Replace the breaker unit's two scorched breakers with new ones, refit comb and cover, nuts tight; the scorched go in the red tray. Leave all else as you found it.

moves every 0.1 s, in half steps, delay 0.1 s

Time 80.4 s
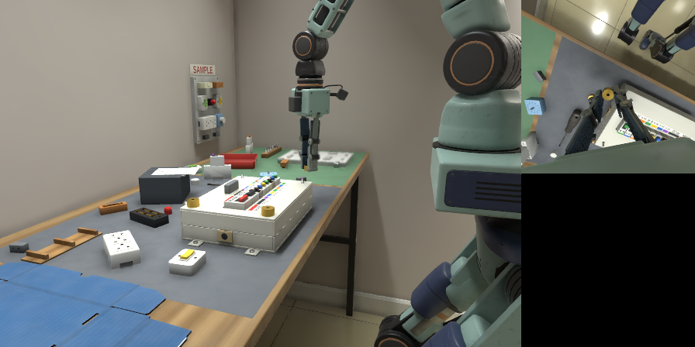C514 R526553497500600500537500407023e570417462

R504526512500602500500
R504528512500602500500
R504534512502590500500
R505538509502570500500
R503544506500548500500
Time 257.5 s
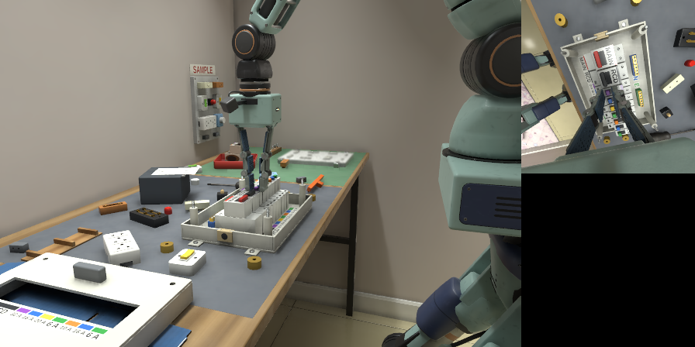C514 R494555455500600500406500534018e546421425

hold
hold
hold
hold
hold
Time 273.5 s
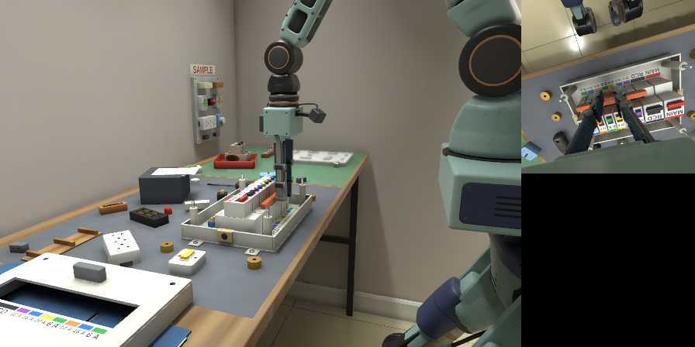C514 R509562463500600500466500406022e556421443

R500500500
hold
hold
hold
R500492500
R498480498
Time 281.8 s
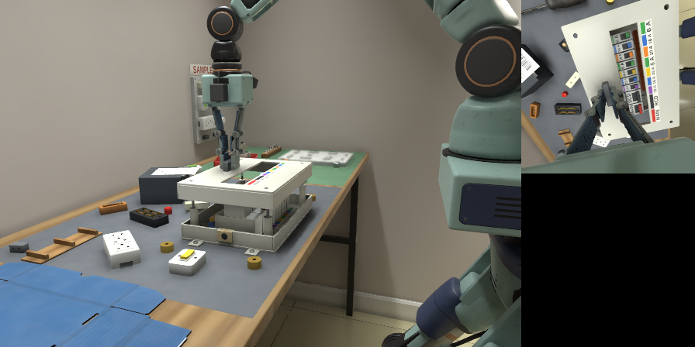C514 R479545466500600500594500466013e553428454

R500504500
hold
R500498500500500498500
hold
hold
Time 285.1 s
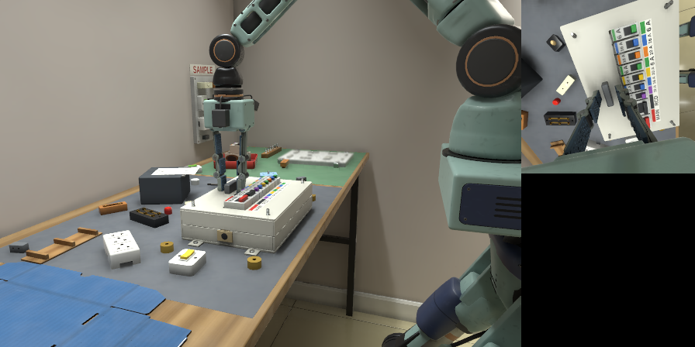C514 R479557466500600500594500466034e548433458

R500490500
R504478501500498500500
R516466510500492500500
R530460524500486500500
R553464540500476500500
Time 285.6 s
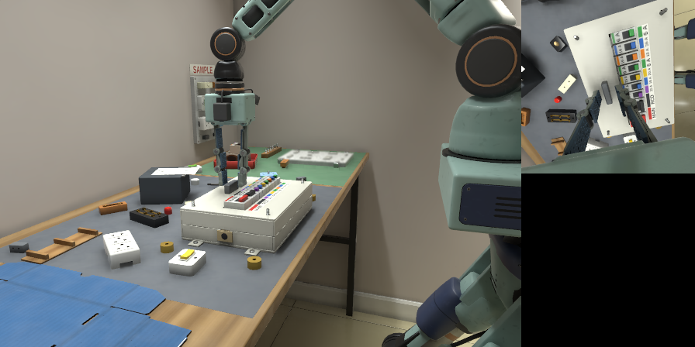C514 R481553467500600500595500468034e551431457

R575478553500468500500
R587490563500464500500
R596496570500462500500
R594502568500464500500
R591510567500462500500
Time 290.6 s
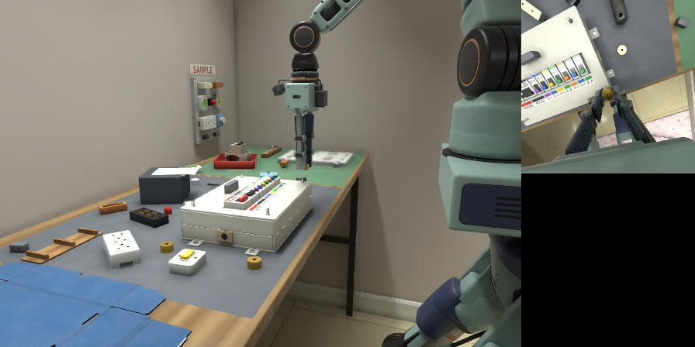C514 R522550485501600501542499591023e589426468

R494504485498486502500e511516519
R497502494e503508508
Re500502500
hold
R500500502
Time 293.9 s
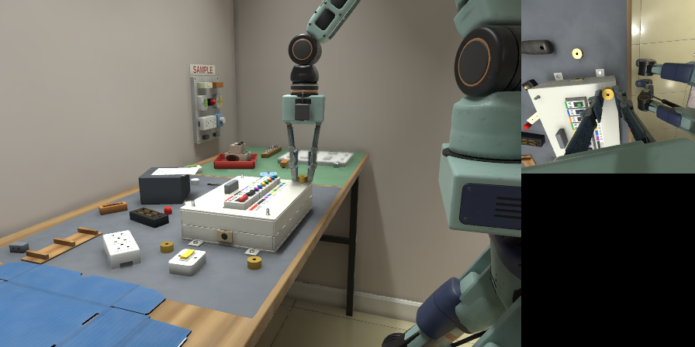C514 R521557483499600500599501483023e578423461

R502502502499616496500
R502500502499616496500
R502500502499616496500
R504500501500618498500
R504500501498616498500
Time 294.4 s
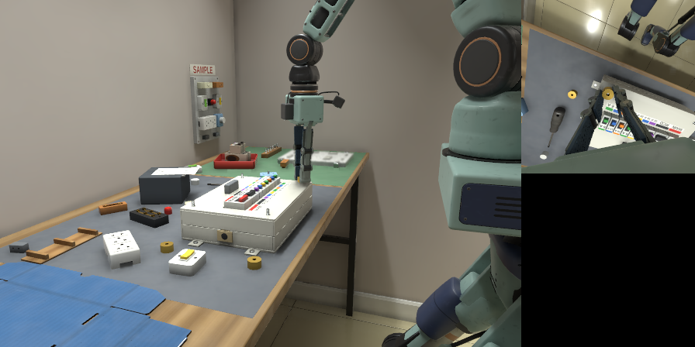C514 R521557483499600500518501402023e570420453

R504500499498614498500e481498485
R504500499498614498500
R504500499498618498500
R504500499498618498500
R504500499500616498500
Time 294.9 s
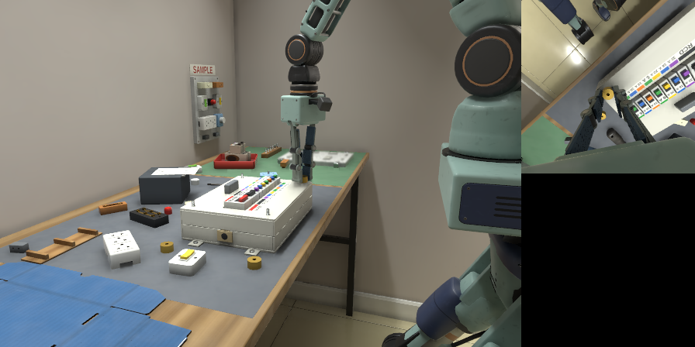C514 R521557483500600500421500438023e565419448

R504500499500618498500
R504500497500618500500
R502500498500616500500
R502500498500614498500e483502484
R502500498500614500500
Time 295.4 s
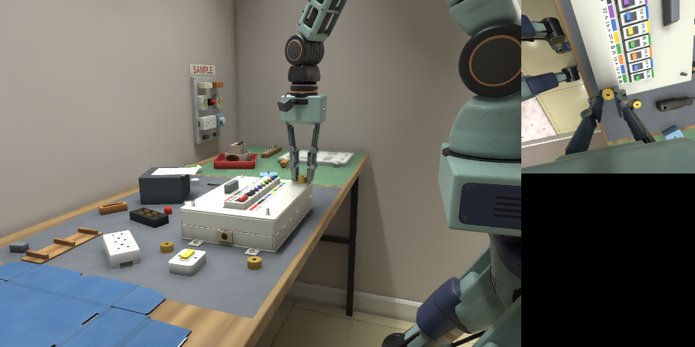C514 R521557482500600500410500543023e559419441

R502500500500616500500
R502500500500616500500
R502500500500616500500
R502498500500614498500
R500498500500614498500
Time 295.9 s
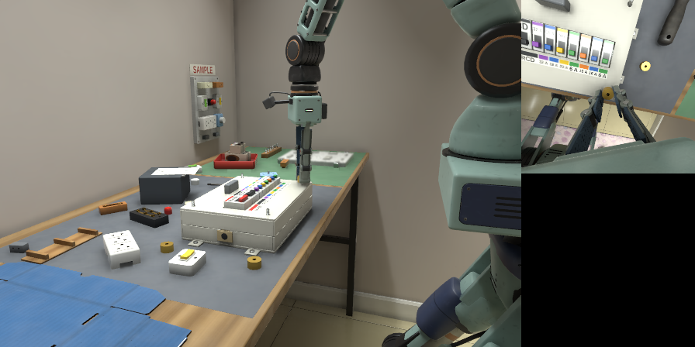C514 R521557482499600500496500600023e554420436

R502498500500594500500
R502498500500568500500
R502498500500540500500
hold
hold
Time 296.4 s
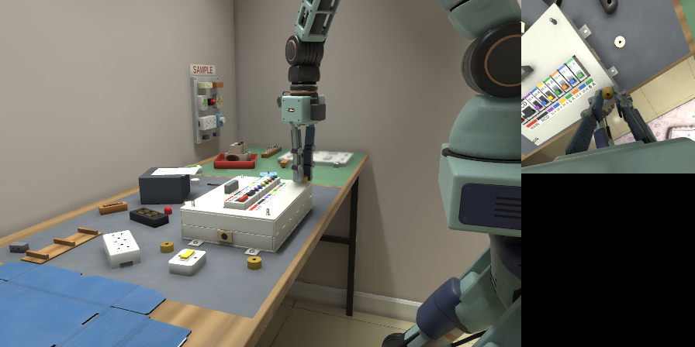C514 R521557482500600500566500575023e549421431

hold
R502498502500498500510
hold
hold
hold
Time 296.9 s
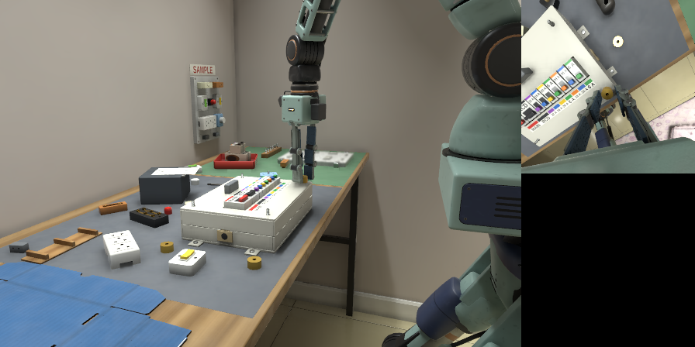C514 R521557482500600500566500575034e549421431

R498500498500484500500
R500500500500456500500
R500500500500426500500
R500502500500404500500
R500502500500392500500e524494527
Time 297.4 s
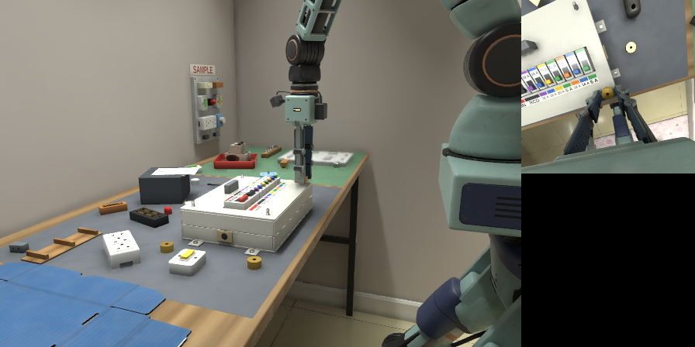C514 R521557482500600500531500595034e551420433

R500500500500388500500
R500498500500390500500
R500500500500388500500
R500500500500388500500
R498500500500390500500
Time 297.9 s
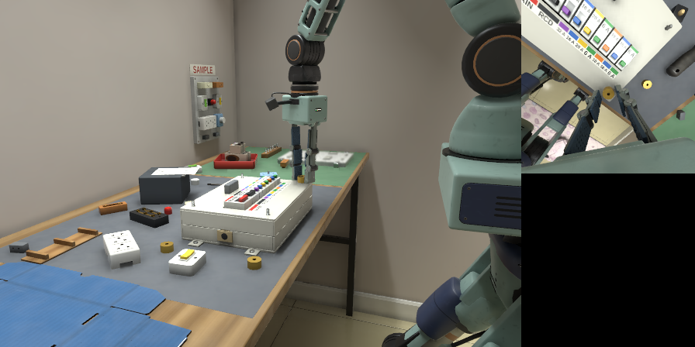C514 R521557482500600500434500575034e557419439

R498500500500388500500
R500500500500388500500
R500500500500388500500
R500500500500390500500
R500500500500390500500
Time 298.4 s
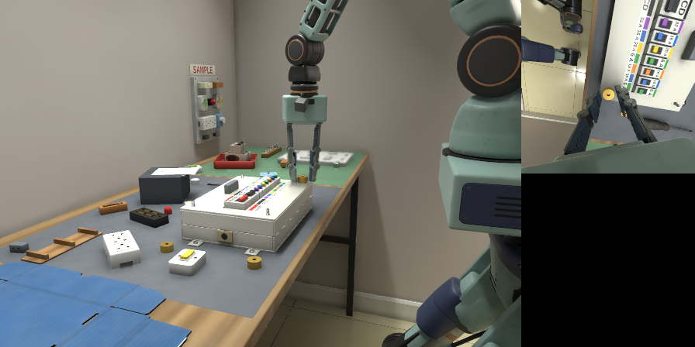C514 R521557482500600500401500489034e562419444

R500500500500390500500
R500500500500388500500e525504529
R500500500500390500500
R500502500500392500500
R500502500500390500500
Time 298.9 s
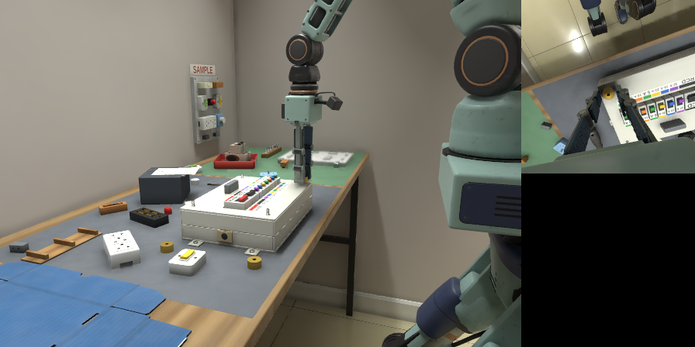C514 R521557483500600500469500405034e568419451

R500500500500390500500
R500500500500390500500
R500500500500390500500
R500500500500390500500
R500500500500390500500
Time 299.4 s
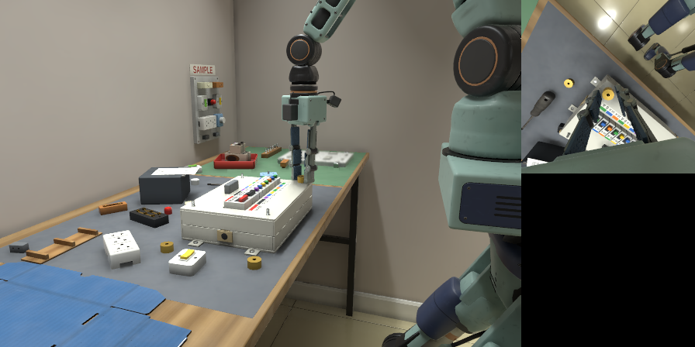C514 R521557483500600500567500426034e573421457

R500500500500390502500
R500500500498390502500
R502500500500388500500
R500500500500390500500
R500500500500388502500e534524535
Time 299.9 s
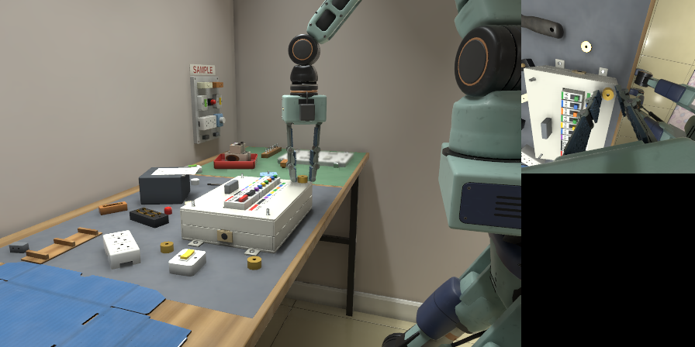C514 R521557483500600500598500521034e580424464

R500500500500388502500
R500500500500390502500
R500500500500400500500
R500500500500420500500e525526531
R500500498500448502478
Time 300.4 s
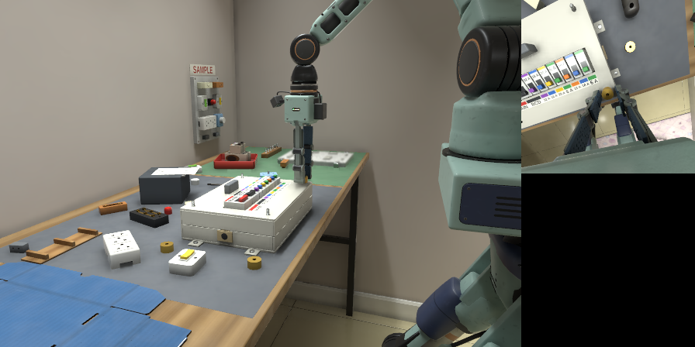C514 R521557483500600500543500590034e588431473

R500502500e514514514
R500500500500496500500
hold
hold
hold
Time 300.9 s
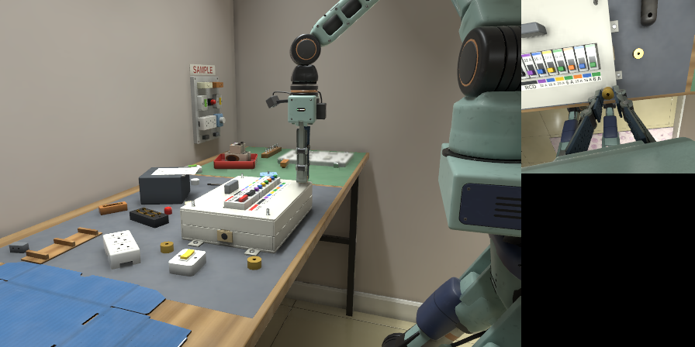C514 R521557483500600500521500598024e591434477

R500500500500518500500
R500500500500548500500
R500500500500578498500
R500500500500600498500
R500500500500612498500
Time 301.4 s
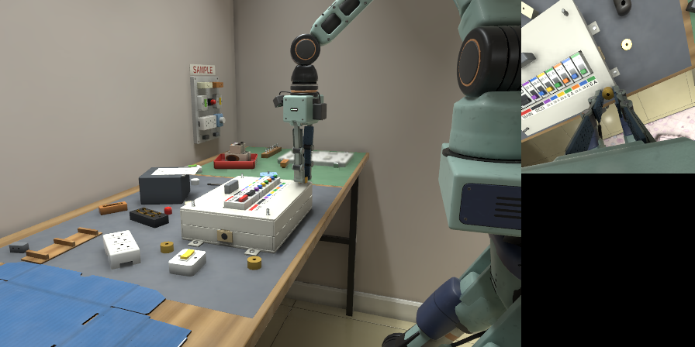C514 R521557483500600500561500580023e588431474

R500500500500614498500
R500500500500614498500
R500500500500614498500
R500500500500616498500
R500500500500616498500e474488476
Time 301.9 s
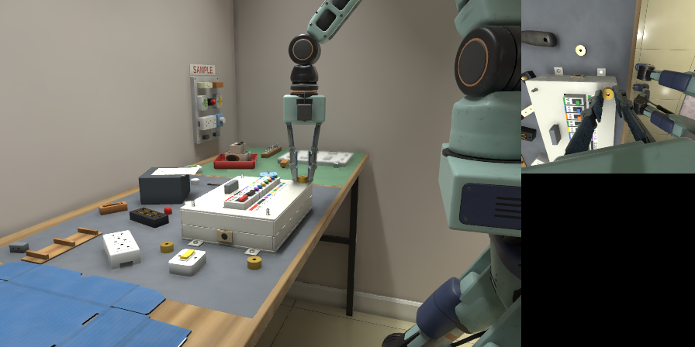C514 R521557483499600500599501484023e580424464

R500500500500616498500
R500500500498618498500
R500500500498616498500
R500500500497614496500
R502500500497616496500
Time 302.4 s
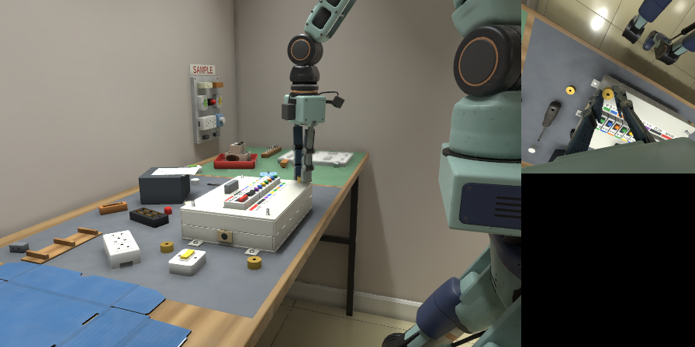C514 R521557483499600500530501405023e573421456

R502500500500614498500
R502500500500618500500
R502500500498616498500
R502500500498616498500e483498484
R502500500500614500500
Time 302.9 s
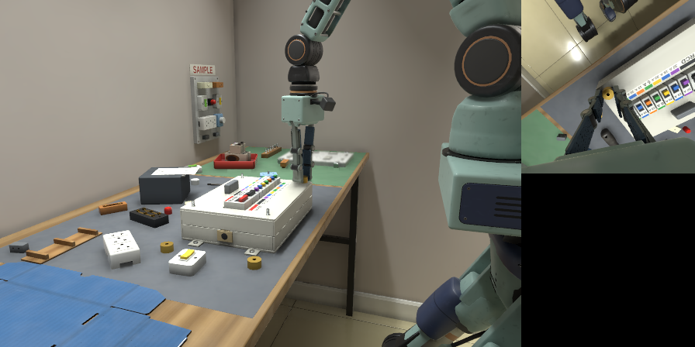C514 R521557483500600500429500430023e566419449

R502500500500616500500
R500500500500616500500
R500500498500616500500
R500500498500616500500
R500500498500616500500
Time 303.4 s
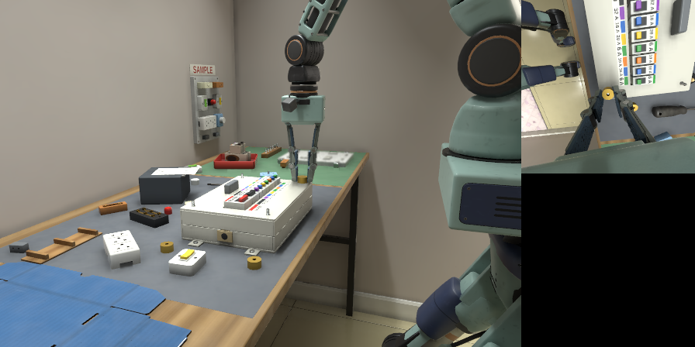C514 R521557482500600500405500530023e561419444

R500500498500618500500e483502482
R500500500500614500500
R500498500500616500500
R500498500500614500500
R500498500500614500500
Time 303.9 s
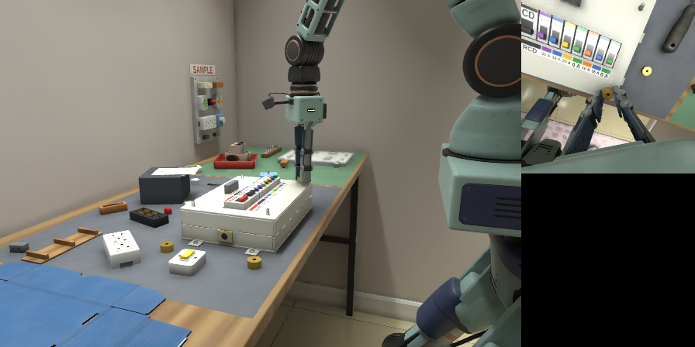C514 R521557482500600500484500599023e555419438

R500498500500606500500
R500498500500584500500
R500498500500554500500
R500498500500524500500
hold
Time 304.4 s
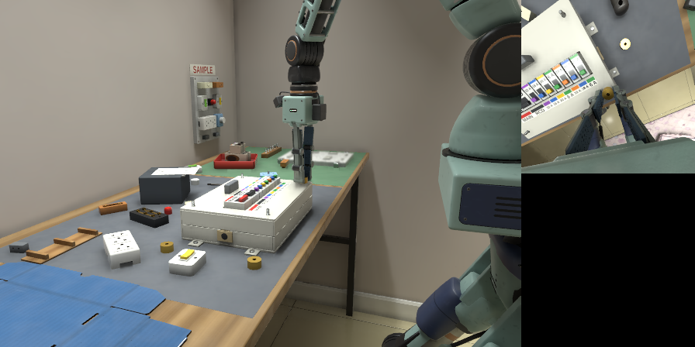C514 R521557482500600500556500583023e550421433

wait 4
R500496500
hold
hold
R500496500500500500510
hold
hold
hold
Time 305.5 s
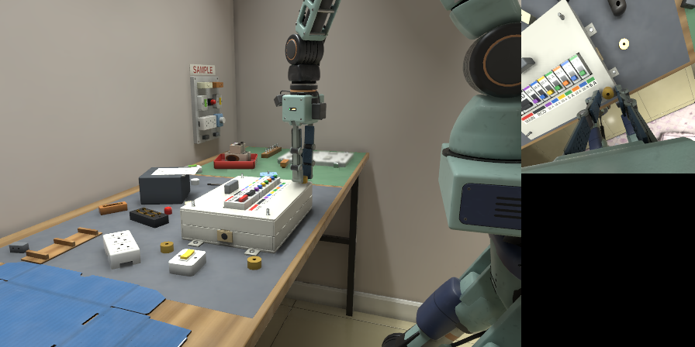C514 R521556482500600500556500583034e550420432

R500502500500484500500
R500500500500452500500e512496514
R502500500500422500500
R502500500500400500500
R500500500500388498500
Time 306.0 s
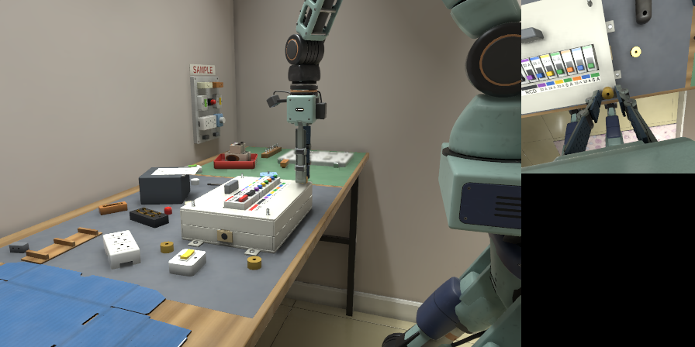C514 R521557482500600500517500599034e553420435

R500500500500384500500
R500500500498384500500
R500500500500386500500
R498500500500384500500
R500500500500384500500
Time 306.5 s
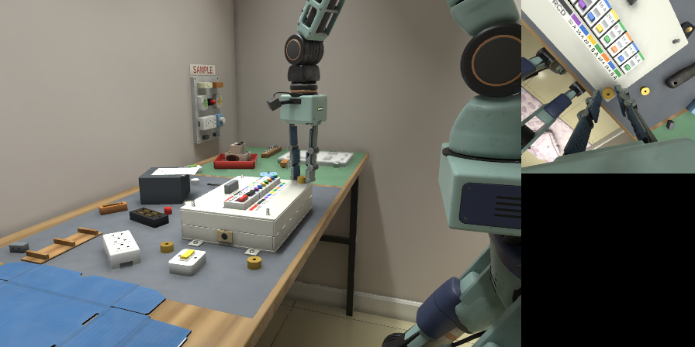C514 R521556482500600500428500569034e558419440

R500500500498386500500
R500500500498386500500e526502526
R500500500500382500500
R502500500500382500500
R500500500500382500500
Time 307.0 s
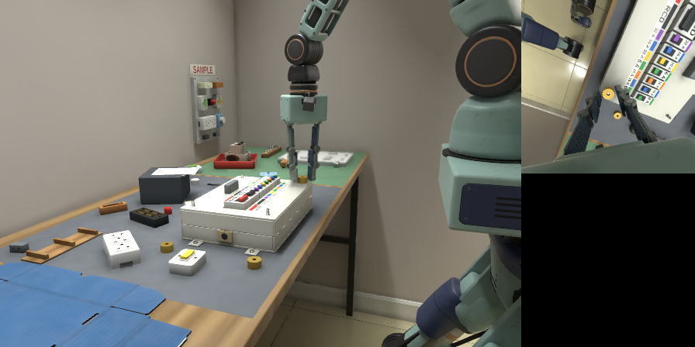C514 R521556482500600500410500456034e564419446

R500502500500386500500
R500500500498384500500
R500500500498386500500
R500500502500384502500
R500500500500382502500e529506528
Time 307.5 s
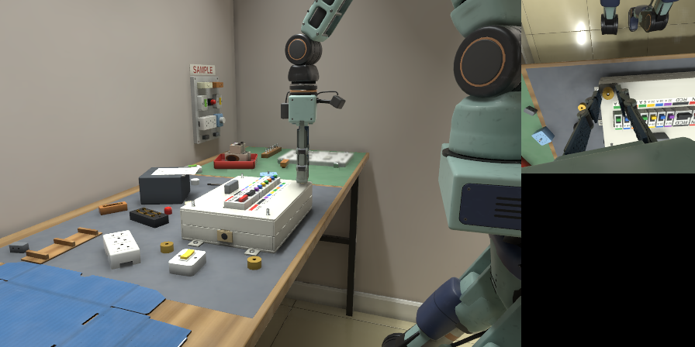C514 R521556483500600500497500400034e569420452

R500500498500382502500
R500500500500386500500
R500500500500384500500
R500500500500386502500
R502500500500384502500
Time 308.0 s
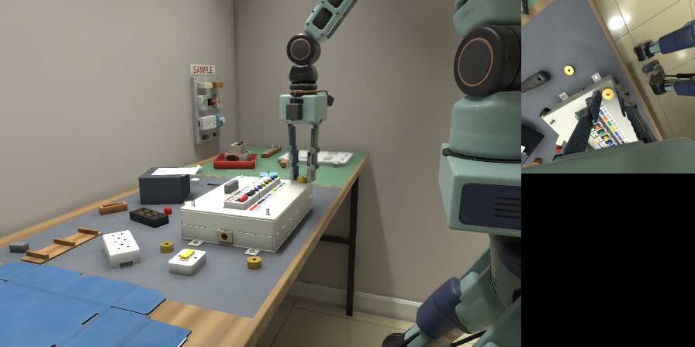C514 R521556483500600500582500443034e576422460

R500500500500382500500
R500500500500386500500
R500502500500384502500e534524539
R500502500500384502500
R500500500500386502500
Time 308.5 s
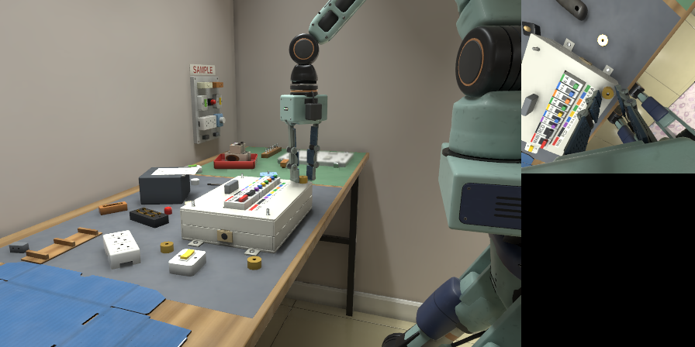C514 R521556483500600500583500556034e584427469

R500500500500394502500
R502500500500418500500
R500500500500446500478
R498500500500478500500
R500500500500494500500
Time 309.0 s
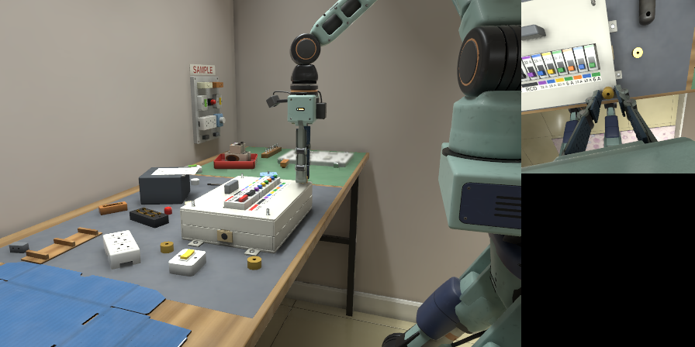C514 R521556483500600500524500597033e590433476

hold
hold
hold
hold
hold
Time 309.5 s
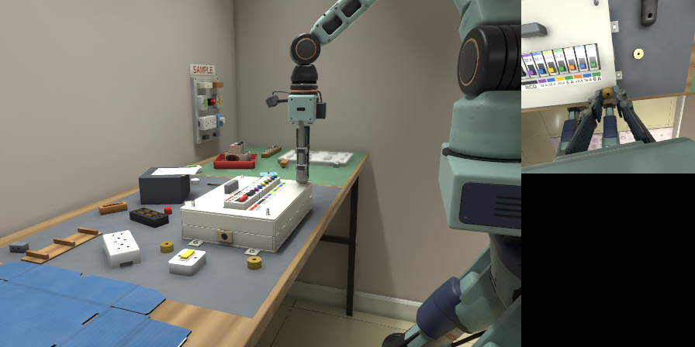C514 R521556483500600500521500598024e591433476

R500500500500518500500
R500500500500548500500
R500500500498578498500
R500500500498602498500
R500500500500612498500
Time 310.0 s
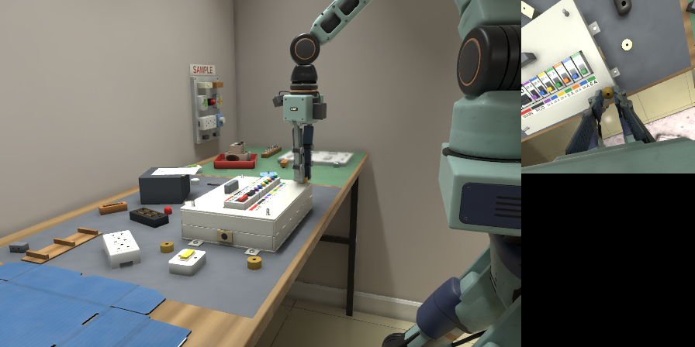C514 R521556483500600500552500586023e588431473

R500500500500616498500
R500500500500616498500e473480470
R500500500500616498500
R500500500500616498500
R500500500500614498500
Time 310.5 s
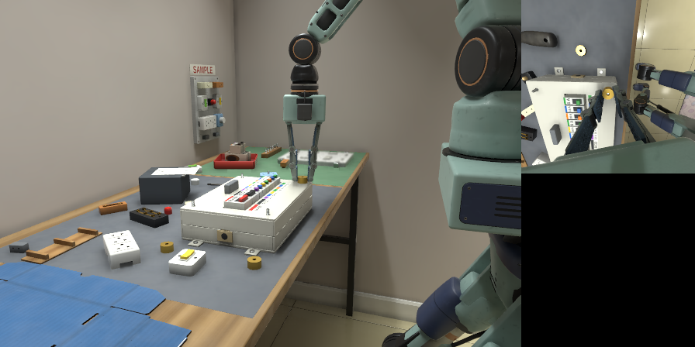C514 R521556483499600500599501483023e580424464

R500500500499614496500
R500500500499614496500
R500500500499616496500
R500500500500616498500
R500500500500616498500e481496481
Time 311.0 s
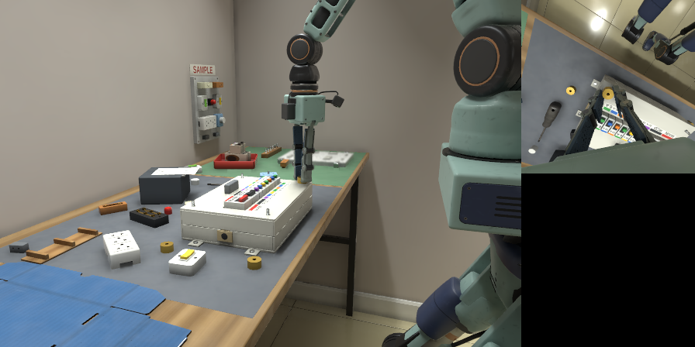C514 R521556483500600500531500405023e572421456

R500500500498616498500
R502500500498616498500
R502500500500618500500
R500500500500618500500
R500500500500616498500
